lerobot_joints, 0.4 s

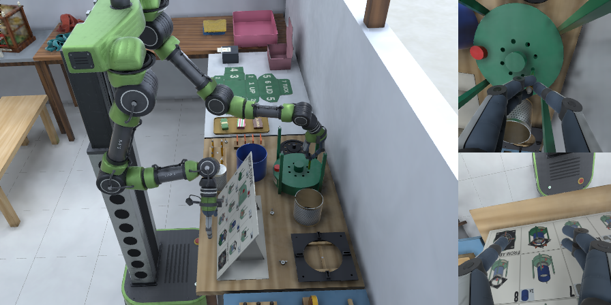R joints -1 -29 129 -41 -101 -92, 270 -290 139, 0 0 -100, 9 100 0, 87, tips 0 -53 146, 12 52 147, -12 52 147. L joints -17 35 58 -14 -58 -157, 710 44 163, -4 0 -100, 100 4 -4, 0, tips 0 5 145, 12 -6 146, -12 -9 147. Torso joints 727. Base. Camera 355 -1271 1327, 0 76 -65, 100 -3 -4
{"right_j1.pos": -0.8, "right_j2.pos": -29.1, "right_j3.pos": 128.6, "right_j4.pos": -40.8, "right_j5.pos": -101.0, "right_j6.pos": -91.7, "right_grip.pos": 69, "right_thumb_x.pos": 0.0, "right_thumb_y.pos": -52.6, "right_thumb_z.pos": 145.7, "right_index_x.pos": 11.5, "right_index_y.pos": 51.8, "right_index_z.pos": 146.8, "right_middle_x.pos": -11.5, "right_middle_y.pos": 51.8, "right_middle_z.pos": 146.8, "left_j1.pos": -17.5, "left_j2.pos": 35.4, "left_j3.pos": 58.2, "left_j4.pos": -13.9, "left_j5.pos": -58.1, "left_j6.pos": -156.7, "left_grip.pos": 0, "left_thumb_x.pos": 0.0, "left_thumb_y.pos": 5.3, "left_thumb_z.pos": 145.4, "left_index_x.pos": 11.5, "left_index_y.pos": -6.1, "left_index_z.pos": 146.3, "left_middle_x.pos": -11.5, "left_middle_y.pos": -9.1, "left_middle_z.pos": 146.8, "t1.pos": 727.4, "forward.pos": 0.0, "left.pos": 0.0, "turn_left.pos": 0.0}

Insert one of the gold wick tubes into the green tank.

{"right_j1.pos": -0.8, "right_j2.pos": -29.1, "right_j3.pos": 128.6, "right_j4.pos": -40.8, "right_j5.pos": -101.0, "right_j6.pos": -91.7, "right_grip.pos": 70, "right_thumb_x.pos": 0.0, "right_thumb_y.pos": -52.9, "right_thumb_z.pos": 145.7, "right_index_x.pos": 11.5, "right_index_y.pos": 52.4, "right_index_z.pos": 146.7, "right_middle_x.pos": -11.5, "right_middle_y.pos": 52.4, "right_middle_z.pos": 146.7, "left_j1.pos": -17.5, "left_j2.pos": 35.4, "left_j3.pos": 56.0, "left_j4.pos": -14.4, "left_j5.pos": -55.5, "left_j6.pos": -155.9, "left_grip.pos": 0, "left_thumb_x.pos": 0.0, "left_thumb_y.pos": 3.4, "left_thumb_z.pos": 144.3, "left_index_x.pos": 11.5, "left_index_y.pos": -5.0, "left_index_z.pos": 146.5, "left_middle_x.pos": -11.5, "left_middle_y.pos": -6.5, "left_middle_z.pos": 146.2, "t1.pos": 727.5, "forward.pos": -0.1, "left.pos": 0.0, "turn_left.pos": 0.0}
